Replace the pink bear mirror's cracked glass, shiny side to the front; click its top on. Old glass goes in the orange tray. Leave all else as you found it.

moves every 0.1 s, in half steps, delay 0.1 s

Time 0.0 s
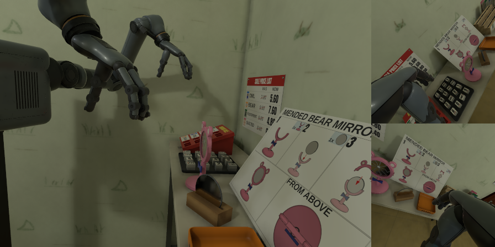C510 R465516357500600500596500472096t517487622i529606624m506607625r482607621e396489289 L485492472501600500404501528096t517513622i529394623m506393625r482393621e408501524

hold
B505500502
B517500509
B533501517
B545501523
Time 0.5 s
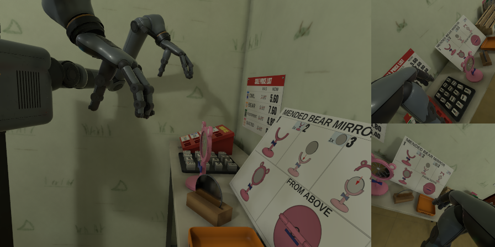C510 R472515358501600500597499475096t517487622i529606624m506607625r482607621e406489289 L489491473502600500403501526096t517513622i529394623m506393625r482393621e412501524

B550501524
L506504501 B548501523
B540501520
L490494500 B527500513
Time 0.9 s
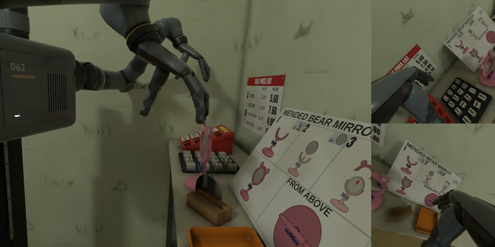C510 R497517361499600500598501481096t517487622i529606623m506607625r482607621e434489288 L506492478500600500402500519096t517513622i529394623m506393625r482393621e424501523

hold
hold
hold
L496498501
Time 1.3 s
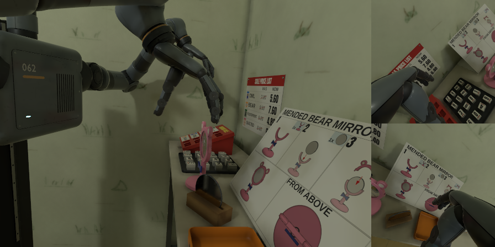C510 R499516362500600500598500482096t517487622i529606623m506607625r482607621e437489288 L507491478501600500402501518096t517513622i529394623m506393625r482393621e426501523

hold
hold
hold
hold
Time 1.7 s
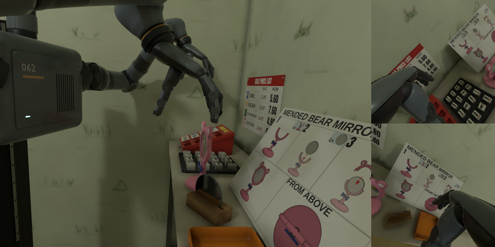C510 R499516362500600500598500482096t517487622i529606623m506607625r482607621e437489288 L508492478500600500402500518096t517513622i529394623m506393625r482393621e426501523

hold
hold
hold
Re493478498
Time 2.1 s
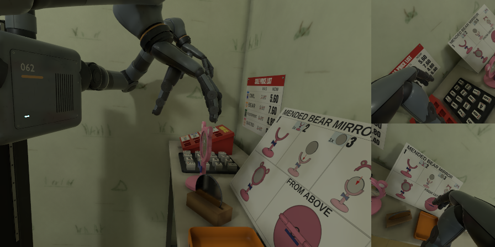C510 R499516362500600500598500482096t517487622i529606623m506607625r482607621e437489288 L507492478501600500402501518096t517513622i529394623m506393625r482393621e426501523

Re486458496
Re485452497
Re484452500
hold
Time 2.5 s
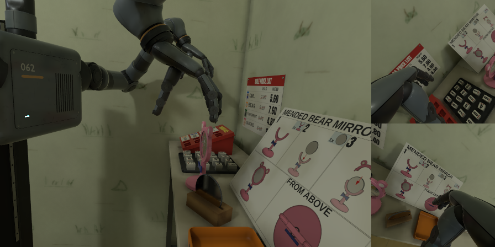C510 R499516362500600500598500482096t517487622i529606623m506607625r482607621e434479287 L507492478501600500402501518096t517513622i529394623m506393625r482393621e426501523

hold
hold
hold
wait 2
Le510514497
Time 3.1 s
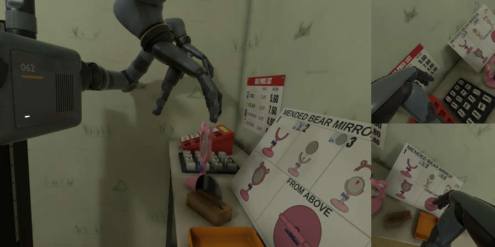C510 R499516362500600500598500482096t517487622i529606623m506607625r482607621e434478287 L507492478501600500402501518096t517513622i529394623m506393625r482393621e426501523

Le528530490
Le537536485
Le536540484
Le544540477
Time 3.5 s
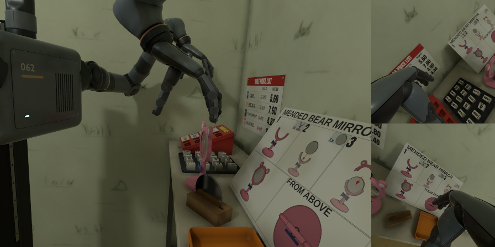C510 R499516362500600500598500482096t517487622i529606623m506607625r482607621e434478287 L507492479501600500402501518096t517513622i529394623m506393625r482393621e432509520

Le532532482
hold
hold
hold
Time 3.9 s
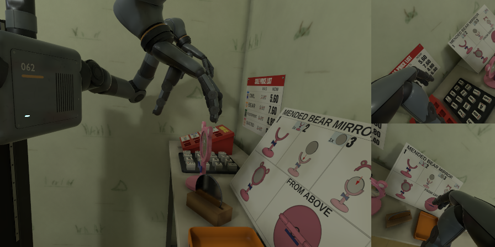C510 R499516362500600500598500482096t517487622i529606623m506607625r482607621e434478287 L507492478501600500402501518096t517513622i529394623m506393625r482393621e436513518

hold
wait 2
Lr501508501
Lr503537497
Lr505562472
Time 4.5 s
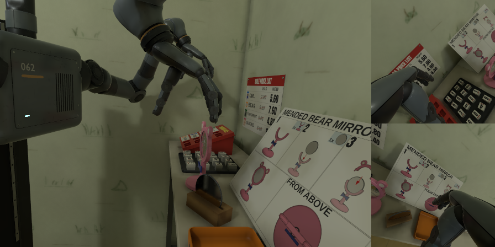C510 R499516362500600500598500482096t517487622i529606623m506607625r482607621e434478287 L507492478501600500402501518096t517513622i529394623m506393625r483407622e436513518

Lr504554453
Lr501526452
Lr500505473
hold
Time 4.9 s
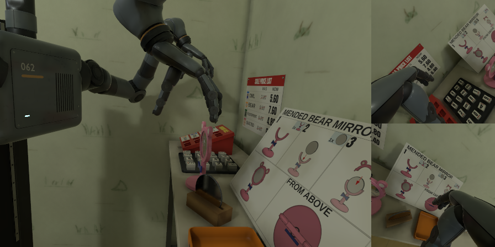C510 R499516362500600500598500482096t517487622i529606623m506607625r482607621e434478287 L507492479501600500402501518096t517513622i529394623m506393625r487460570e436513518

Lr500500497
hold
Rr501492501
Rr503463497
Rr505438472
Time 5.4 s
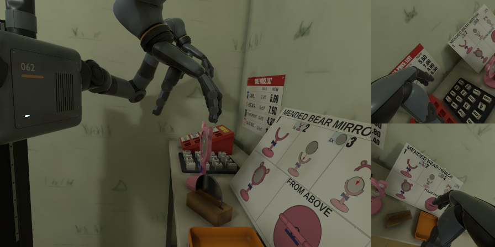C510 R499516362500600500598500482096t517487622i529606623m506607625r483593622e434478287 L507492479501600500402501518096t517513622i529394623m506393625r487460567e436513518

Rr504447451
Rr501474456
Rr500494476
hold
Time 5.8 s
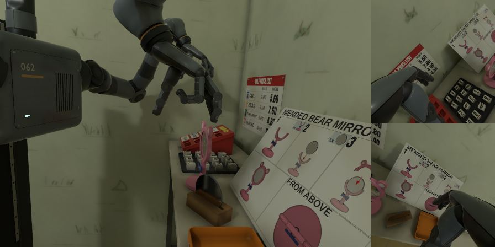C510 R499516362500600500598500482096t517487622i529606623m506607625r487540572e434478287 L507492479501600500402501518096t517513622i529394623m506393625r487460567e436513518

Rr500500495
R499506506499496498500t500505502i499495501m500494500r500501496 L501502494t500495502i499505501m500506500
R499518514496490495500t500511502i499489501m500489500 L501504489t500489502i499511501m500511500
R497532525494484492500t500511502i499489501m500488500 L503508482500498500500t500489502i499511501m500512500e491484508
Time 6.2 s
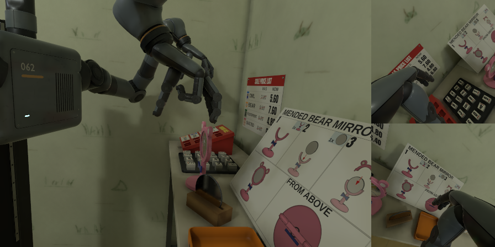C510 R499518363501600499599499486092t517492623i528600625m506601625r487540567e434479287 L507492477501600500402501518092t517508623i528400625m506399625r487460567e437513518

R495546535491478489500t500510500i499488500m500488500 L504512476500496500500t500490500i499512500m500512500e480472514
R493552542490472488500t500510500i499489500m500488500 L504514471500494500500t500490500i499511500m500512500e476468515
R493554545489470486500t500509500i499489500m500489500 L504516463499494498500t500490500i499511500m500512500e480472511
R494550543489468486500t500505500i500496500m500495500 L504520458499494498500t500489500i499511500m500512500
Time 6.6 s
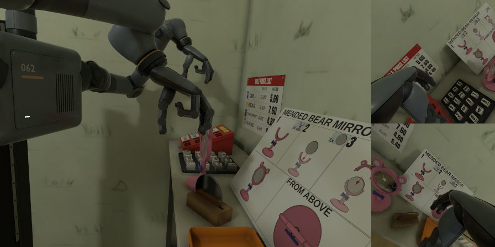C510 R498528372511599492599489506064t517505624i527585625m506586625r487540567e438483290 L508495471501600500401501514063t517495624i527415625m506415625r487460567e432506521

R494544541489468486500t500503500i500497500m500496500 L507522455499494498500t500490500i499511500m500512500
R495536538489470486500t500503500 L509522454499494498500t500491500i499512500m500512500
R493528536489470486500t500503500 L508522452500494500500t500491500i499505500m500505500
R494520533489468486500t500503500 L507520451500494497500t500491500i500505500m500505500
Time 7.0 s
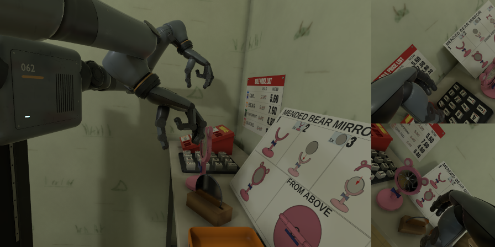C510 R498537380524596487593481530057t517509624i527582625m506582625r487540567e441486292 L510500461501600500400501509038t517483624i526428625m506428625r487460567e433501520

R494516531489468486500t500504500i500497500m500497500r500500499 L507520451500494497500t500497499i500504499m500503499
R496514529489470486500t500501500i500499500m500500499r500500499 L507522451499494498500t501486497i499511498m500510498r500500498
R496514529490470488500i500501500m500501500r500499500 L508522452499494498500t500497500i500501500m500501500r500500499
R496514529490468488500r500500501 L507522455499494498500t500490498i500504499m500504499r500500499
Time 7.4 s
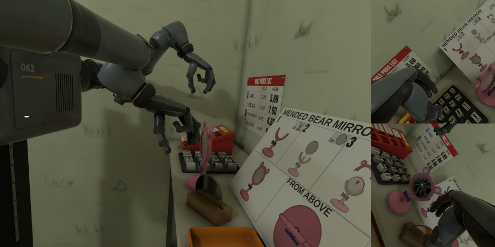C510 R497540387537592486581476553053t517512624i527581625m506581624r487540566e443487294 L512505450502600501400502505020t518472622i525436624m506435624r487460566e436493519

R496514529489468486500i500501500 L506522454499494498500t499504501i500495501m500496501r500500501
R496514529489470486500 L508522452499494498500
R496514529489470486500 L509522451499492498500
R496516529489468486500 L508522450499492498500i500499500
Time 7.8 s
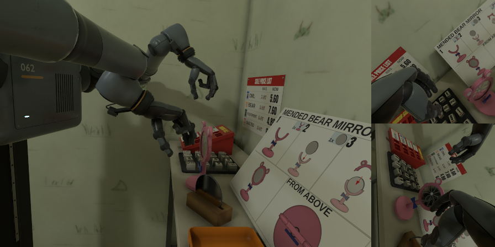C510 R497543394549586488563474573055t517511624i527582625m506582625r487540567e445488295 L513510440503600500400503499028t517475623i526431625m506431624r487460567e445494515

R496516529489468486500 L507522451500494500500
R497520525489468486500 L505522452500494500500
R500522526490470488500 L508522452499494498500
R501528527490470488500 L508524452500494497500
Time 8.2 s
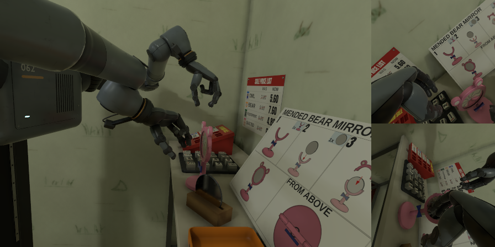C510 R496547400560580494541476588055t517511624i527582625m506582625r487540567e446488297 L515515429503600500400503494028t517476623i526431625m506431624r487460567e456500507

R506532526489468486500 L506524454502494499500
R507534525489468486500 L506520457500494500500
R507534525489470486500 L506518459
R509534524490470488500 L506516467499496498500
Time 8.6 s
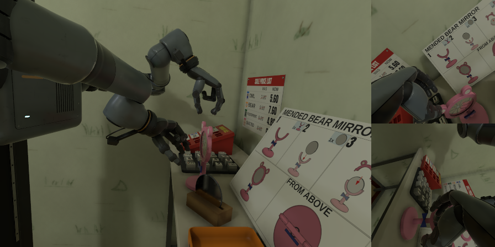C510 R498554406569572502517481597055t517511624i527582625m506582625r487540567e449490300 L517520419503600501401503490028t517476623i526431625m506431624r487460567e464504499

R508534522490472488500 L504512473499496498500
R507528518491476489500 L501510479
R504520515495482494500 L502508483500498500500
R503510507497490497500 L501504489
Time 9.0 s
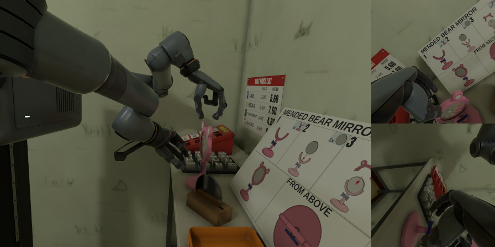C510 R500560411573567511498487599055t517511624i527582625m506582625r487540567e451490303 L517522414504600501401504488028t517476623i526431625m506431624r487460567e468505495

hold
R498500501 L500500500
R498500501500500500500
hold
R508506501 L500506503t500498500
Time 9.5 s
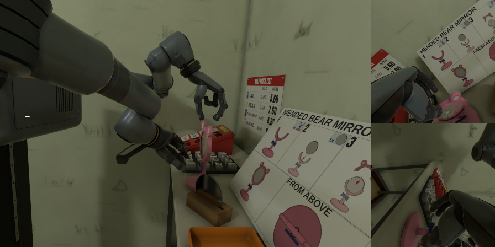C510 R500561411574567511496488599055t517511624i527582625m506582625r487540567e452490304 L517522414504600501401504487028t517476623i526431625m506431624r487460567e468505494

R521516504 L498520507t501491498i500504499m500504499r500500499e492500509
R533526506 L498532507500498500500t500498500i500502500m500502500r500500501e489506514
R540532508 L499538506t501495499i500502500m500503499r500500499
R538532505 L500536503t501487497i500506499m500506498r500500497
